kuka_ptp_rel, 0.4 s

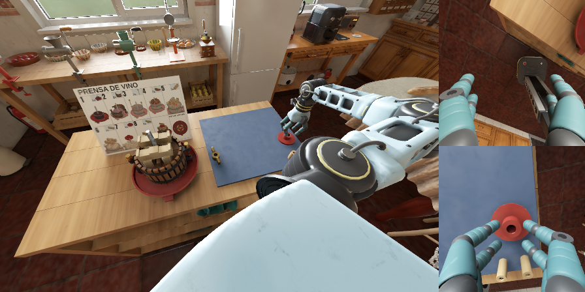R joints 91 117 -106 91 -91 75 -77, 222 -648 68, 0 0 -100, -63 -77 1, 34, tips 19 -25 131, 19 25 131, -19 25 131, -19 -25 131. L joints 8 116 20 124 -53 97 -51, 328 306 345, 0 0 -100, 0 -100 0, 112, tips 19 66 131, 19 -66 131, -19 -66 131, -19 66 131. Torso joints 762. Base. Head -44 52. Camera 105 -53 585, 44 -43 -79, -69 -72 0

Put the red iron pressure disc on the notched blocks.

R: PTP_REL {A1 -0.14, A2 -0.79, A3 -2.08, A4 -0.82, A5 0.30, A6 -2.20, A7 -0.05}
R: GRIP(31.5)
R: SET_thumb({thumb_x 0.0, thumb_y 3.6, thumb_z 0.2})
R: SET_index({index_x 0.0, index_y -2.7, index_z 0.0})
R: SET_middle({middle_x 0.0, middle_y -2.7, middle_z 0.0})
R: SET_ring({ring_x 0.0, ring_y 2.7, ring_z 0.0})
L: PTP_REL {A1 -0.05, A2 0.05, A3 0.03, A4 -0.02, A5 0.02, A6 -0.03, A7 0.00}
